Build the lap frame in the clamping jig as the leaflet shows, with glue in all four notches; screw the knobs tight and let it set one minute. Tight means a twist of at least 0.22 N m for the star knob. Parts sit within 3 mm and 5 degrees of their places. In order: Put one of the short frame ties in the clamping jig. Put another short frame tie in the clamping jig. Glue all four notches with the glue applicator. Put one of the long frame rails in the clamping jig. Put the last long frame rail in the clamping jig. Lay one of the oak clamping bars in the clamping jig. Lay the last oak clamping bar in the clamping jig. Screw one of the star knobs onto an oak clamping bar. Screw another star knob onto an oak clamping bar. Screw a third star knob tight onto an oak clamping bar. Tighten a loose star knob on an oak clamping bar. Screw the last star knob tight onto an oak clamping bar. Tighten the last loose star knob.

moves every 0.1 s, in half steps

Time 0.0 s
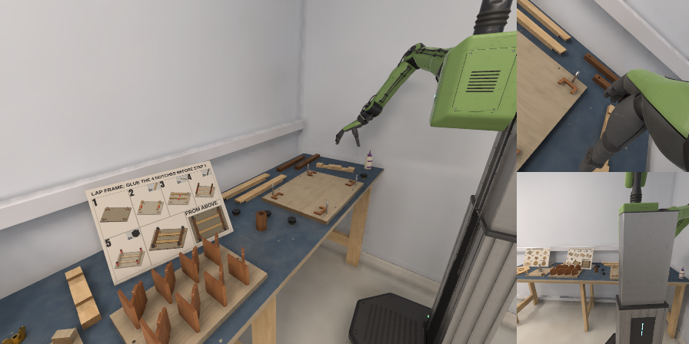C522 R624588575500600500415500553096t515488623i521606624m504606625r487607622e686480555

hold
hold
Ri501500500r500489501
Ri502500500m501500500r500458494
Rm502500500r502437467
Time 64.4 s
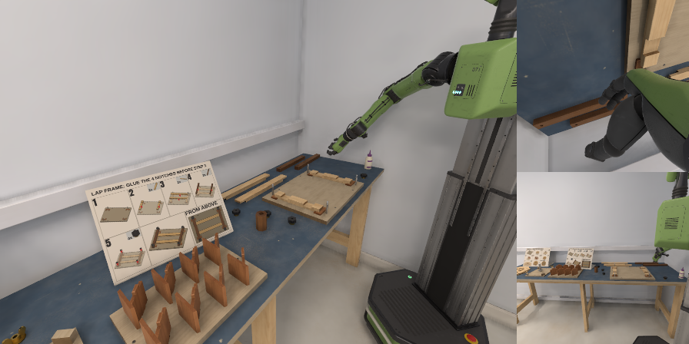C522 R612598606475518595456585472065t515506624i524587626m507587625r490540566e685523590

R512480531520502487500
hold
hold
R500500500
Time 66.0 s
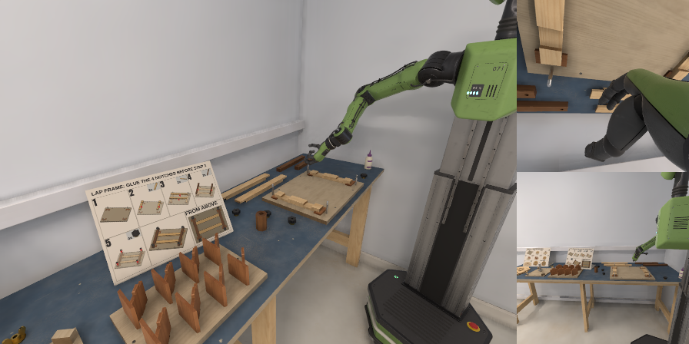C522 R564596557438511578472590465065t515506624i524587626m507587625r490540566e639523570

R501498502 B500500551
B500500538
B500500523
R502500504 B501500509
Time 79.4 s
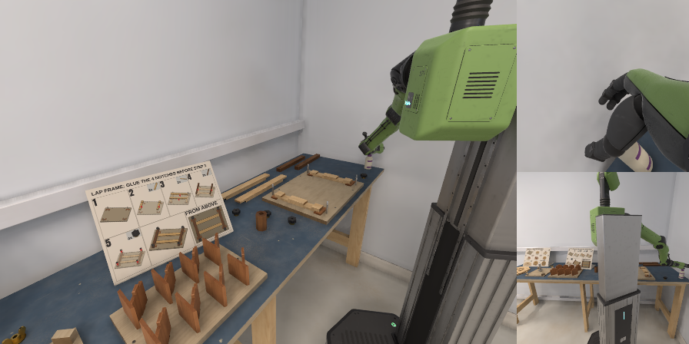C522 R674604608504534594600500495065t515506624i524587626m507587625r490540566e655539515

R500546500e498546499
R499554502e494552498
R500556500e494554498
R500552500e496550499
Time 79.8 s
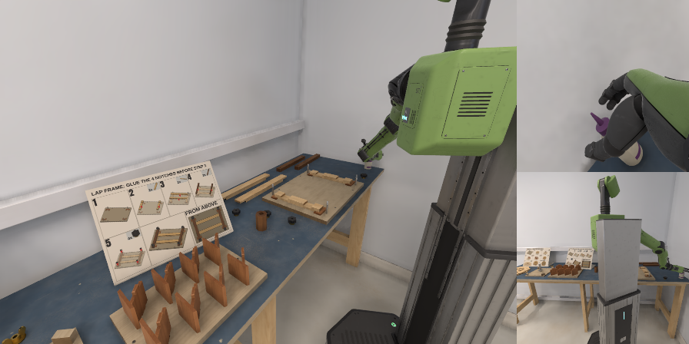C522 R674616608504535594600501495065t515506624i524587626m507587625r490540566e655549515

R500550500e498548499
R500548500e498546499
R500546500e500546500
R500540500e502542501
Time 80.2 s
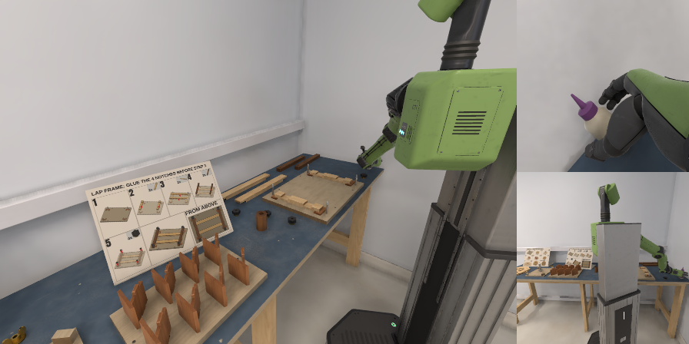C522 R674626608504535594600501495065t515506624i524587626m507587625r490540566e655559515

R500528500e503532503
hold
hold
hold
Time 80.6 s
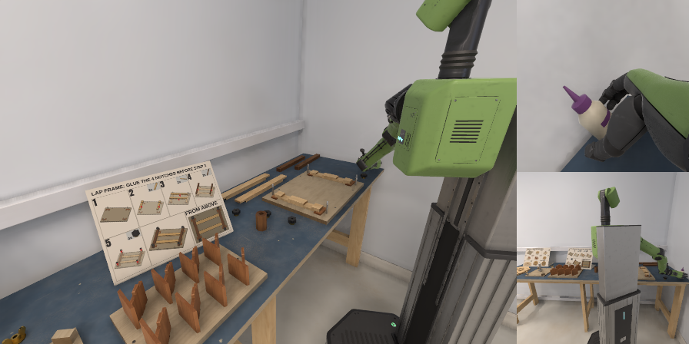C522 R674628608504534594600500496065t515506624i524587626m507587625r490540566e655563515

hold
hold
Rt500506500i500495500m500495500
R500500500
Ri500496500m500495500
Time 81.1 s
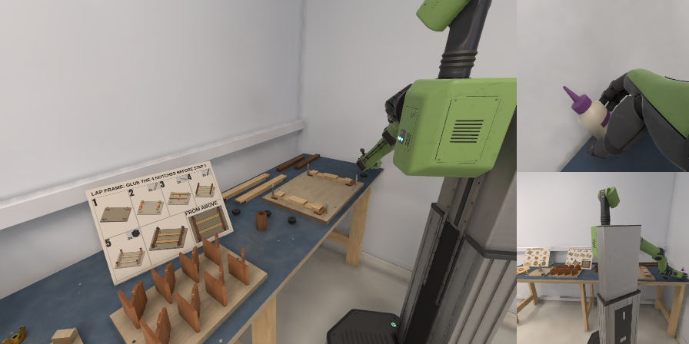C522 R674629608504534594600500496056t515511624i524583626m507582625r490540566e655563515

Rt500504500i500495500m500495500
Rt500504500i500495500m500495500
Rt500504500i500495500m500495500
Rt500504500i500495500m500495500
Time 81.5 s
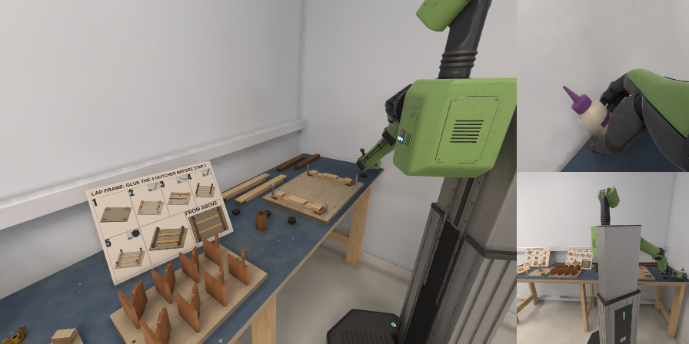C522 R674629608504534594600500496046t515516624i524577626m507576625r490540566e655563515

Rt500504500i500495500m500495500
Rt500504500i500494500m500495500
Rt500504500i500494500m500495500
Rt500499500i500494500m499500500
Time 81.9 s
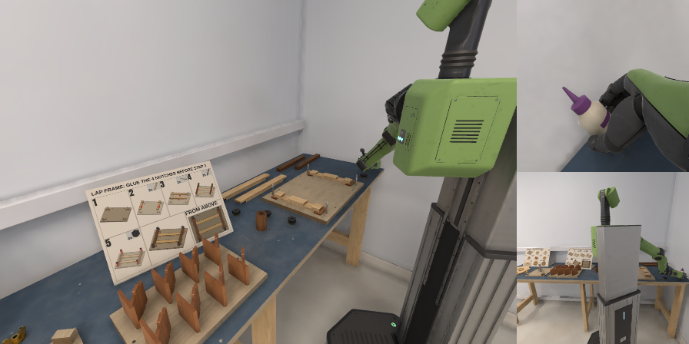C522 R674629608504534594600500496038t515518625i524571626m507572626r490540566e655563515

Rt500504499i499498499m500498499
Rt500512498i499496499m500495498r500501498
Rt501519496i499494498m500492497r500500497
Rt501518496i499492498r500500497
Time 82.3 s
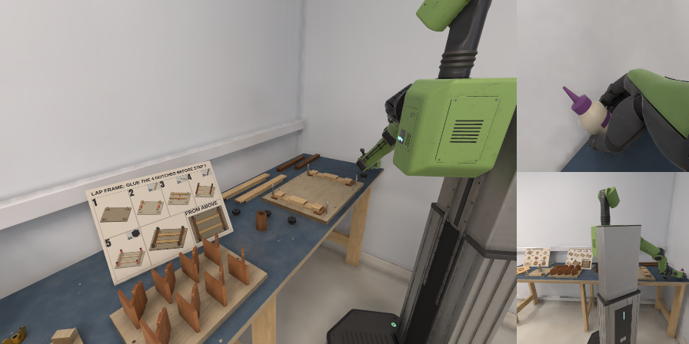C522 R674629608504534594600500496036t515519624i524571625m506572625r490541564e655563515

Rt501518497i499491498m499491498r500500497
Rr500500497
Rr500500497
Rr500501497
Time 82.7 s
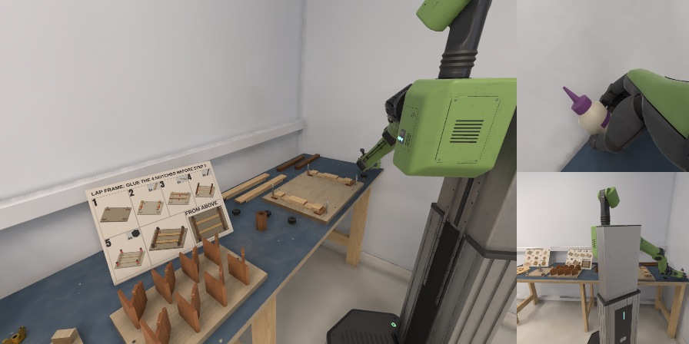C522 R674628608504534594600500496036t515520624i524570625m506571625r490540560e655563515

R500498500
R500488500r500501497e500490500
R500470500e500472500
R501454498e500458500
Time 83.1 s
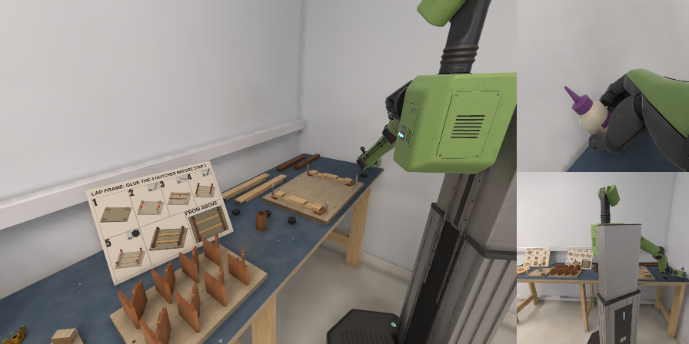C522 R674625609504534594600500496036t515520624i524570625m506571625r490542556e655560515

R499450497t502518496r500501499e500452500
R499458497e500460500
R501474498e500474500
R501490498
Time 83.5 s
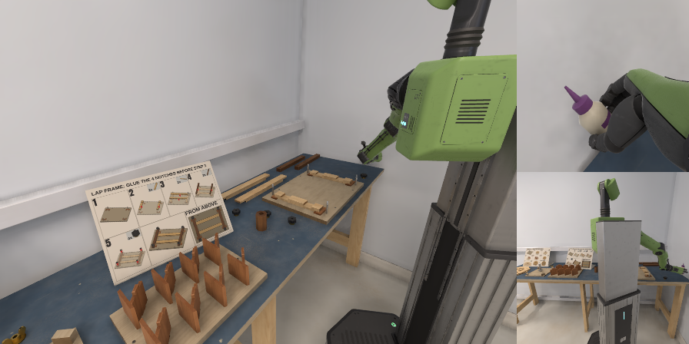C522 R674617608504534594600500496036t515520624i524570625m506571625r490543556e655552515

R500498500
hold
hold
hold
R488484517504492508500
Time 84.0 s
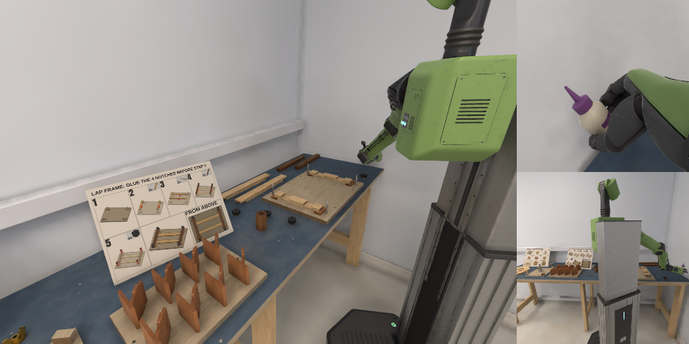C522 R674617608504534594600500496036t515520624i524570625m506571625r490543556e655552515

R475470538507484517500
R459466554505474529500
R448470555499468540500
R436480548489464545500
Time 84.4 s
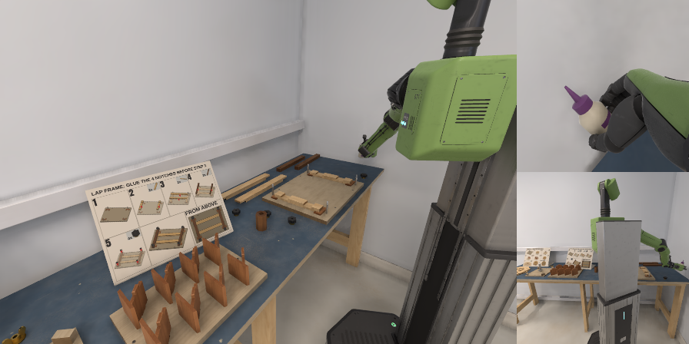C522 R666611618482529594597520513036t515520624i524570625m506571625r490543556e656543519

R427492535481466546500
R423500523474470546500
R420506512470476547500
R418506500466478546500
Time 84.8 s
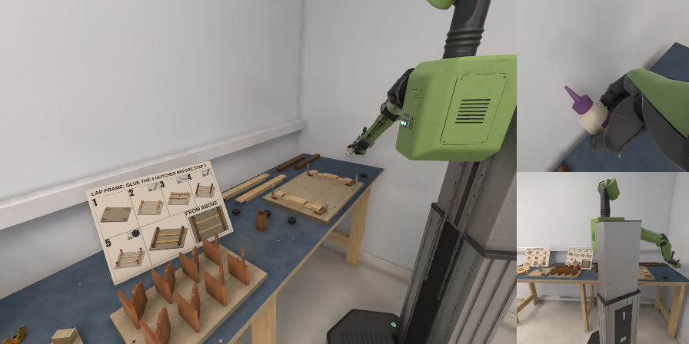C522 R651610624454532583583550526036t515520624i524570625m506571625r490543556e653534524

R416504493464480545500
R416500487462482544500
R415496478460484546500
R415490470458486543500
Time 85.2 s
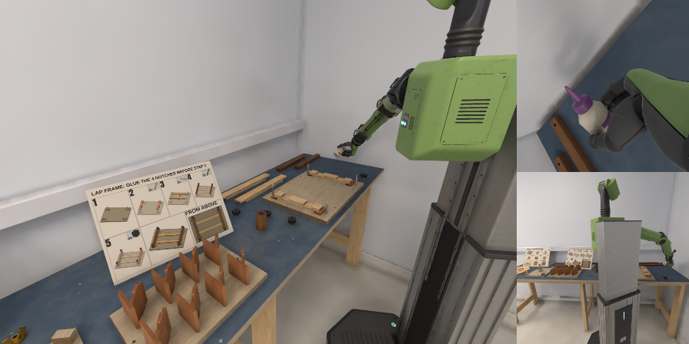C522 R632611622433533567557580518036t515520624i524570625m506571625r490543556e649531526

R418488462456488542500
R419486452455490540500
R421486445453490539500
R423484439452490537500
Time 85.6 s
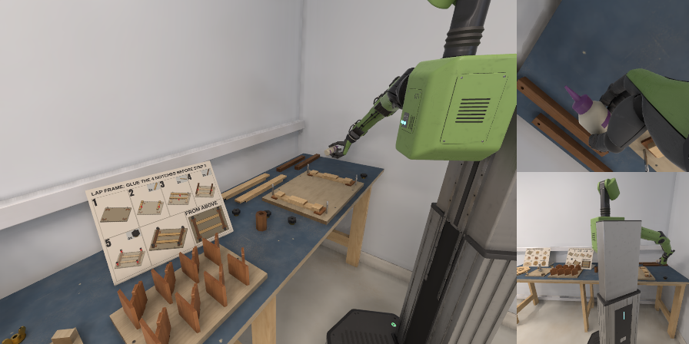C522 R614609613419529551529595493036t515520624i524571625m506571625r490543556e646530528

R425484433450492536500
R427484427449492534500
R429484422449490534500
R433486417450490536500
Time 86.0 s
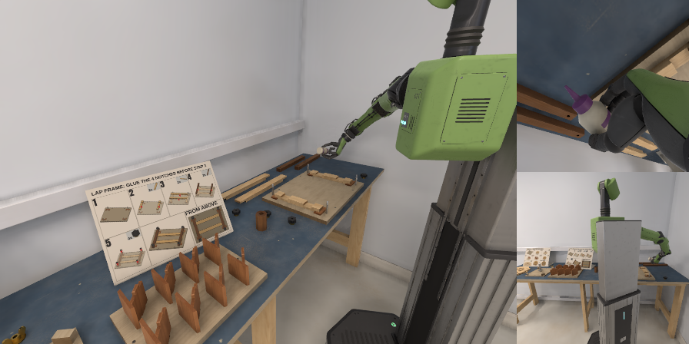C522 R596605596409521536503589455036t515520624i524571625m506571625r490543556e644531528

R438490414450492536500
R447500413448494536500
R452512410449498534500
R462528418455504529500
